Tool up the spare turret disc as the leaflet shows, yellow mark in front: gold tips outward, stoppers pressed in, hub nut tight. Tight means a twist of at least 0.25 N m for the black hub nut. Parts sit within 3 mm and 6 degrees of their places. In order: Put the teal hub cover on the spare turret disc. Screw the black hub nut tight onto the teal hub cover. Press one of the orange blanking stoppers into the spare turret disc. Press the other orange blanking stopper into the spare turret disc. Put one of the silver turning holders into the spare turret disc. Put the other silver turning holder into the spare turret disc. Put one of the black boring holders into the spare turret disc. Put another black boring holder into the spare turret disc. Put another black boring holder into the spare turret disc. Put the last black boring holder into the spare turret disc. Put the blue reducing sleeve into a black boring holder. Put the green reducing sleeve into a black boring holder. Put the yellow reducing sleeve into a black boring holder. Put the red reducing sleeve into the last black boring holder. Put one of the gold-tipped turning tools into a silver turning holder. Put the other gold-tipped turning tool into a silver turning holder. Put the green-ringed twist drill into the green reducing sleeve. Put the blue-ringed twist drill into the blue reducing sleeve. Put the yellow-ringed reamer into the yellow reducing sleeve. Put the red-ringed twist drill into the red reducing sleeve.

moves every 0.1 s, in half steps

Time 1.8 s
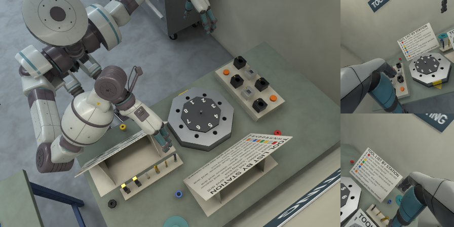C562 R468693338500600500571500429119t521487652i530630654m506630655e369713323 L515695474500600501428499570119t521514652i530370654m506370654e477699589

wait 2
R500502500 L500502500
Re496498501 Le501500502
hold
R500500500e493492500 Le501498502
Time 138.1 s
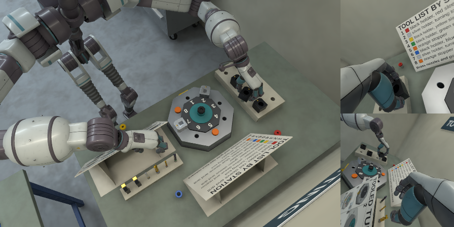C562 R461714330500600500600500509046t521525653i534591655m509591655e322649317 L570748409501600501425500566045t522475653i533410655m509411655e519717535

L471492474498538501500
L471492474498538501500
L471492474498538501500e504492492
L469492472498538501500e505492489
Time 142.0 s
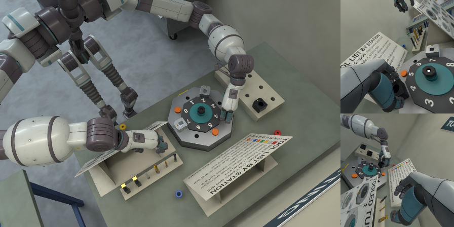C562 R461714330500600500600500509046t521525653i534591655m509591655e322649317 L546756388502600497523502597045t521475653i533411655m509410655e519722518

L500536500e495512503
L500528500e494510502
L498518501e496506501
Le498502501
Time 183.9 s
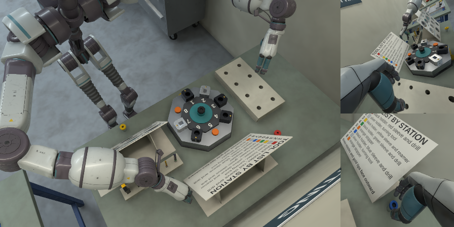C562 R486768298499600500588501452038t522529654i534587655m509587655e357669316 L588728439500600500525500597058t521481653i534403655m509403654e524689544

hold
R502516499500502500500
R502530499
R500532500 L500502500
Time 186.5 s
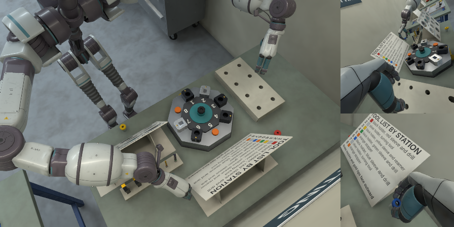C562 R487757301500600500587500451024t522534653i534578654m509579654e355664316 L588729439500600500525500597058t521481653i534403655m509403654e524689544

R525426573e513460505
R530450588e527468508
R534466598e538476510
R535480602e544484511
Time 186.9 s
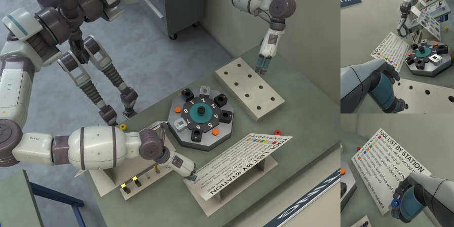C562 R493745319500600500587500451024t521534653i534578654m509577654e360657317 L588729439500600500525500597058t521481653i534403655m509403654e524689544

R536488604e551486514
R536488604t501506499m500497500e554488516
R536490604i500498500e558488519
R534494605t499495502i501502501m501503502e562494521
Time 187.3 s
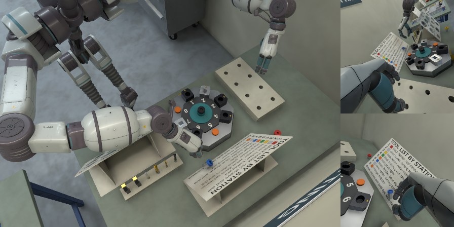C562 R501742341500600500587500451010t522543651i533574653m508573653e372654321 L588729439500600500525500597058t521481653i534403655m509403654e524689544

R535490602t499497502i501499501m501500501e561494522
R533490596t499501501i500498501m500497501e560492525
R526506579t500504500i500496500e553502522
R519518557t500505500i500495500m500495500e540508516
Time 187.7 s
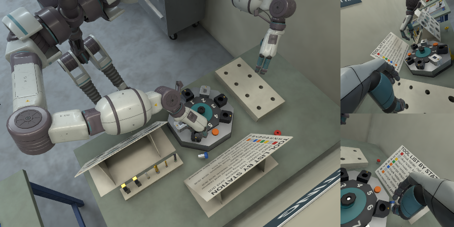C562 R508741361500600500587500451010t521542653i533572655m509571655e384653326 L588728439500600500525500597058t521481653i534403655m509403654e524689544

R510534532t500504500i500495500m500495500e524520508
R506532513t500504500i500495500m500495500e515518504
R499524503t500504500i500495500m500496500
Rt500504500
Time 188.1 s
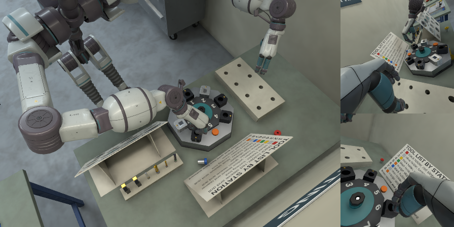C562 R510747365500600500587500451000t522547653i534566655m509566655e388657327 L588729439500600500525500597058t521481653i534403655m509403654e524689544

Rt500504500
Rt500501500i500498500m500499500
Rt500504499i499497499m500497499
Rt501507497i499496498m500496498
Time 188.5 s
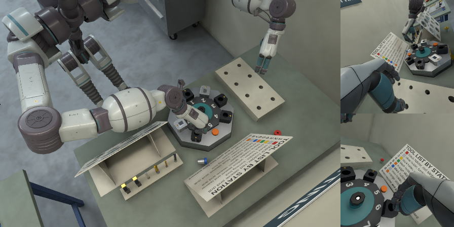C562 R509747366500600500587500451000t522549653i534564655m509564655e388657327 L588729439500600500525500597058t521481653i534403655m509403654e524689544

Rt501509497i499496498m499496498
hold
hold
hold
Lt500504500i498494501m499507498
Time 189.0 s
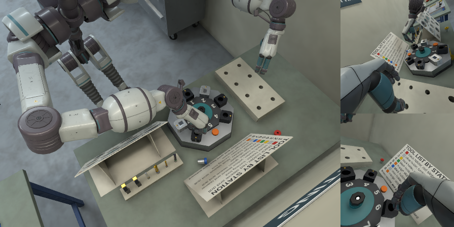C562 R509747365500600500587500451000t522551652i534563654m508563654e388657327 L588729439500600500525500597058t521482653i534403655m509403654e524689544

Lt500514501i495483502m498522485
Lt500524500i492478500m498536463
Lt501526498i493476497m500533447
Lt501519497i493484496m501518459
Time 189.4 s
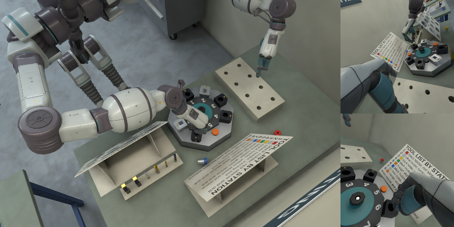C562 R509747365500600500587500451000t522551652i534563654m508563654e388657327 L588729439500600500525500597078t522508653i525375654m508444606e524689544

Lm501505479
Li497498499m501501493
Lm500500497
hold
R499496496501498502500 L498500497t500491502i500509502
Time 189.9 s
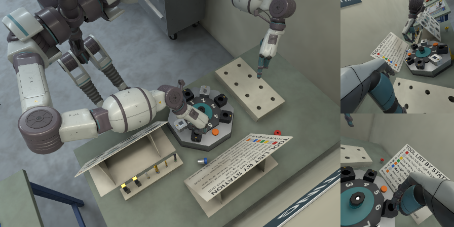C562 R509747365500600500587500451000t522551652i534563654m508563654e388657327 L588729439500600500525500597086t522514652i522370653m508446593e524689544

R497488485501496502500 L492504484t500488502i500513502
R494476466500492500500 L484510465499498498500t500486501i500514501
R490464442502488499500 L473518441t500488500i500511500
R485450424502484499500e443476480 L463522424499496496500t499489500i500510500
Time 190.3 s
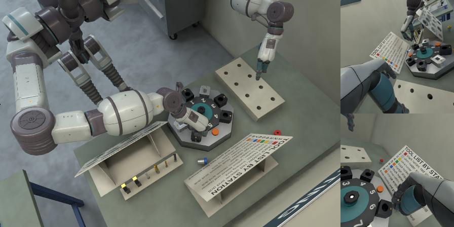C562 R508743359499600500590501456000t522551652i534563654m508563654e382655325 L585731432500600499524500597062t522498653i522387655m508446593e525691542

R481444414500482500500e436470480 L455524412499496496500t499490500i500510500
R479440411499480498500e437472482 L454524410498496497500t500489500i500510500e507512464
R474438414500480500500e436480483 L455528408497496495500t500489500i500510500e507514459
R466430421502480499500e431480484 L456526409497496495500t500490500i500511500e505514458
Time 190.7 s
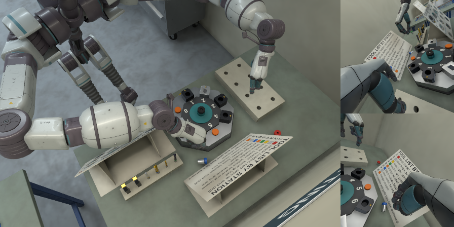C562 R504730340500600500595500469000t522551652i534563654m508563654e369649321 L576736413504600499521500598042t521485653i522400655m508446593e526693533

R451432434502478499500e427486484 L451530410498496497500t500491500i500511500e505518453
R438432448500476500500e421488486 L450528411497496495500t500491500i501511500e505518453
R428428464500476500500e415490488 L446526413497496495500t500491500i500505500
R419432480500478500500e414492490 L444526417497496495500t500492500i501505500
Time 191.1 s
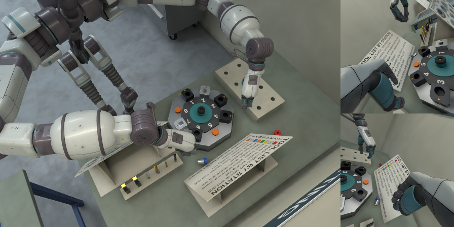C562 R491715329500600500599500486000t522551652i534563654m508563654e352646318 L565742394506600498518501598024t521474653i522412655m508446593e527697523

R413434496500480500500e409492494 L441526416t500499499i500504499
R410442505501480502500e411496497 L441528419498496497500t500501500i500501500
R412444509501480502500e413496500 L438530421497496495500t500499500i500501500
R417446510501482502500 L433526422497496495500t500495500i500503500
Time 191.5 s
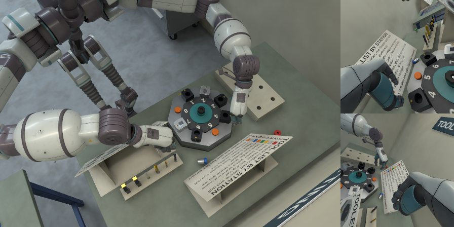C562 R473702328501600499600499501000t522551652i534563654m508563654e332645317 L552748376509600497515502599021t521472653i523414655m508446593e527701512

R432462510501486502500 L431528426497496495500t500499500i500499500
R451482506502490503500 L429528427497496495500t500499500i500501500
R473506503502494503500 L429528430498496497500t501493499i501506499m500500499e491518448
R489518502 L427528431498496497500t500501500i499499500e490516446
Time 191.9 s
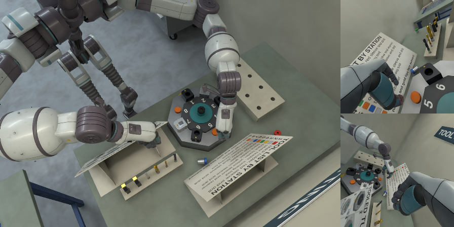C562 R461697330501600500600499509000t522551652i534563654m508563654e322646318 L537754360512599496512503599016t521468653i523417654m508446592e525705500

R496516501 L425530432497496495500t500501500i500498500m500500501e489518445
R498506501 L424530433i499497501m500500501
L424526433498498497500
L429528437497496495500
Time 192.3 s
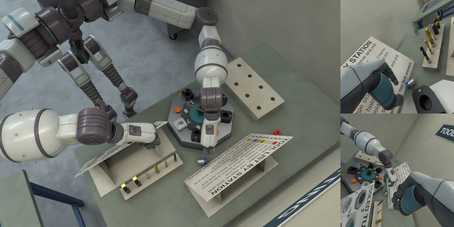C562 R461699330500600500600500509000t522551652i534563654m508563654e322647317 L521760346515599495510504599018t521468653i523415655m508446593e522710488

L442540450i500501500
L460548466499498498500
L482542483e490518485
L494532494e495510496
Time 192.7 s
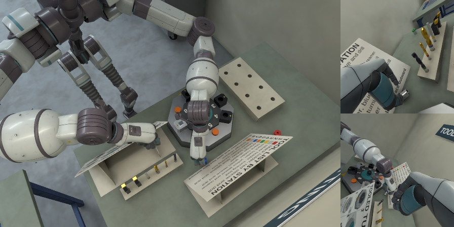C562 R461699330500600500600500509000t522551652i534563654m508563654e322647318 L512769338517598495508504600018t521468653i523415655m508446593e518715480

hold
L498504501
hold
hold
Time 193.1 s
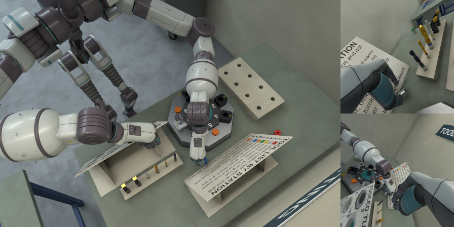C562 R461699330500600500600500509000t522551652i534563654m508563654e322647318 L512771338517598494508504600018t521468653i523415655m508446593e518716480

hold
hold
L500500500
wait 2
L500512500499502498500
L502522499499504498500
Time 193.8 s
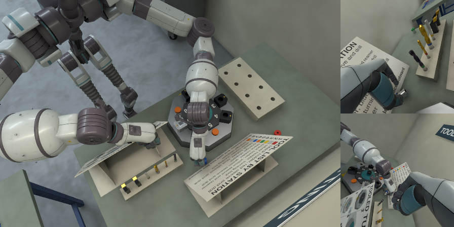C562 R461699330500600500600500509000t522551652i534563654m508563654e322647318 L512772338517598494509505600018t521468653i523415655m508446593e518716480

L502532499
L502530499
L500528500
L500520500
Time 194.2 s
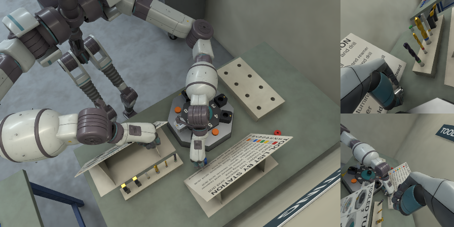C562 R461699330500600500600500509000t522551652i534563654m508563654e322647318 L512778338517598494510505599018t521468653i523415655m508446593e517719480

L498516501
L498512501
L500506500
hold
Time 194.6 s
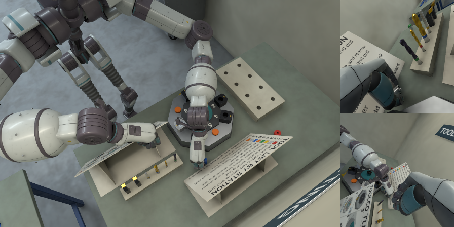C562 R461699330500600500600500509000t522551652i534563654m508563654e322647318 L512781338517598493510505599018t521468653i523415655m508446593e516720480

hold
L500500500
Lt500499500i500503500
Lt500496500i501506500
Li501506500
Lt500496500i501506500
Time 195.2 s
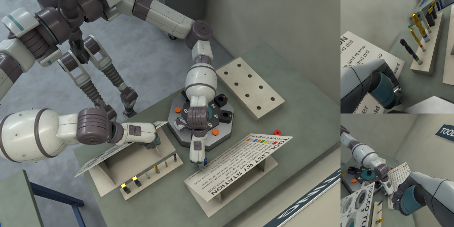C562 R461699330500600500600500509000t522551652i534563654m508563654e322647318 L512781338517598493510505599012t522466653i523420655m508446593e516720480

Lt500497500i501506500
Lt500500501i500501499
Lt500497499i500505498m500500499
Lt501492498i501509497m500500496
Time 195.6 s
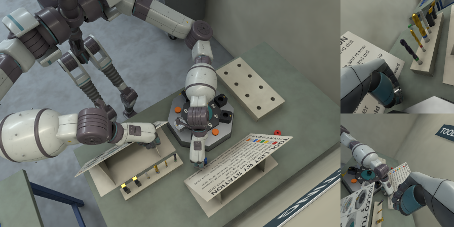C562 R461699330500600500600500509000t522551652i534563654m508563654e322647318 L512781338517598493510505599010t521465654i524423655m508446593e516720480

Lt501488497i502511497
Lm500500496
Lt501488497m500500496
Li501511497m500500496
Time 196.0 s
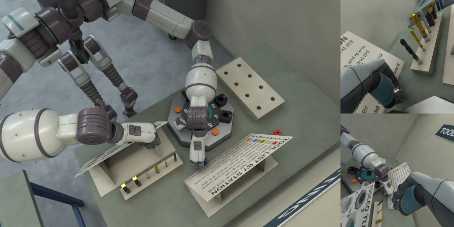C562 R461699330500600500600500509000t522551652i534563654m508563654e322647318 L512781338517598493510505599009t521464653i524424654m508446587e516720480

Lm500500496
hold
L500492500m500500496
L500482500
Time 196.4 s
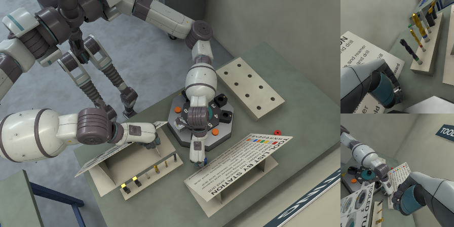C562 R461699330500600500600500509000t522551652i534563654m508563654e322647317 L512780338517598494510505599009t521464653i524424655m508446583e516720480

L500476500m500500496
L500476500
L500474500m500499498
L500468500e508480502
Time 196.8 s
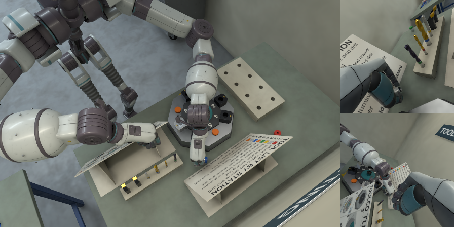C562 R461699330500600500600500509000t522551652i534563654m508563654e322647318 L512775338517598493510505599009t521464653i524424655m509445579e517718480

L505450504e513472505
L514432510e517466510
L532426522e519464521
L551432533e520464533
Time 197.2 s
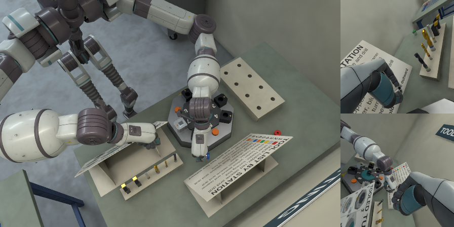C562 R461699330500600500600500509000t522551652i534563654m508563654e322647317 L515763340518598493510505599009t521464653i524424655m509445579e521712482

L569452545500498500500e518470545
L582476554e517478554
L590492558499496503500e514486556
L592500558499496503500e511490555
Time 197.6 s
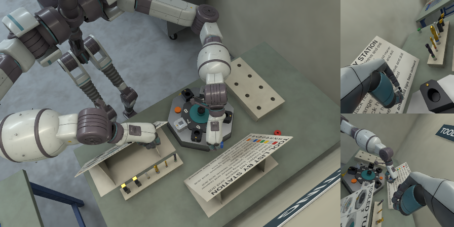C562 R461699330500600500600500509000t522551652i534563654m508563654e322647318 L532756351517598493508505600009t521464653i524424655m509445579e524707493

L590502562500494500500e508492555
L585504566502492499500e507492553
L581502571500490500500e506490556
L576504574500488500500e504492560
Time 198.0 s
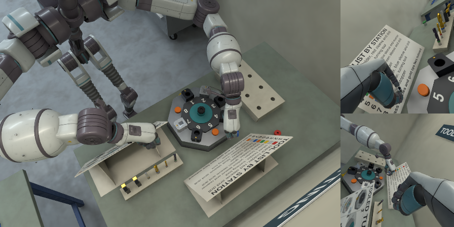C562 R461699330500600500600500509000t522551652i534563654m508563654e322647318 L550757364517598494503505600009t521464653i524424655m509445579e526705505

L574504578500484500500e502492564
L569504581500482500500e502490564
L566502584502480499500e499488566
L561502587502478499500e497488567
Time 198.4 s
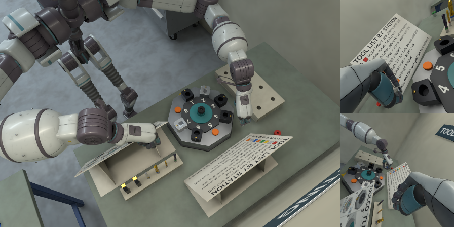C562 R461699330500600500600500509000t522551652i534563654m508563654e322647317 L566758382518598497490505599009t521464653i524424655m509445579e526703519

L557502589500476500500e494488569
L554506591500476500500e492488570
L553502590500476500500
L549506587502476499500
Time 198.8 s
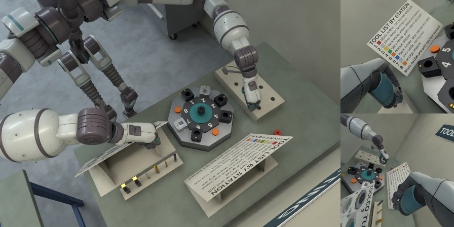C562 R461699330500600500600500509000t522551652i534563654m508563654e322647317 L578758401518598500473505596009t521464653i524424655m509445579e524700534

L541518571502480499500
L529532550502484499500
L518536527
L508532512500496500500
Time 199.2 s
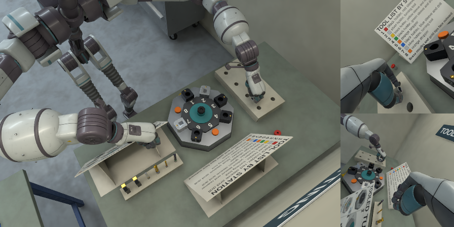C562 R461699330500600500600500509000t522551652i534563654m508563654e322647318 L585764413518598502462505592009t521464653i524424655m509445579e522701541

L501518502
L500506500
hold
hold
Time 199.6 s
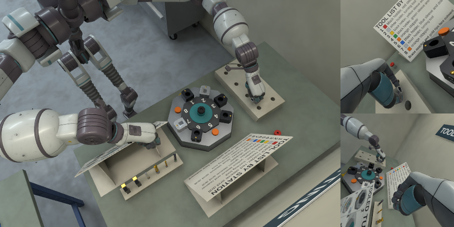C562 R461699330500600500600500509000t522551652i534563654m508563654e322647318 L585766414518598502461505592009t521464653i524424655m509445579e522702541

hold
Lt502488497i501510497
hold
hold
hold
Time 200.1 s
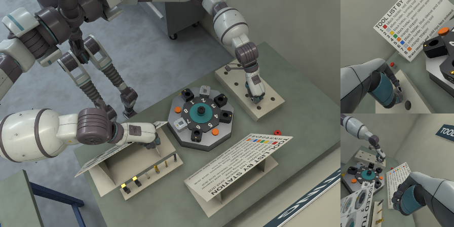C562 R461699330500600500600500509000t522551652i534563654m508563654e322647318 L585766413518598502461505592009t522464653i524424655m509445579e522702541

hold
hold
L500500500
L500502500
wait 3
L500500500
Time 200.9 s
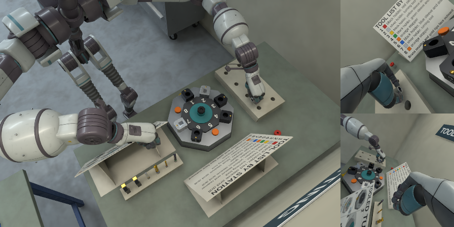C562 R461699330500600500600500509000t522551652i534563654m508563654e322647318 L585767413518598502461505592009t522464653i524424655m509445579e522702541

L500502500
hold
hold
hold
L500500500t501494499i501505499
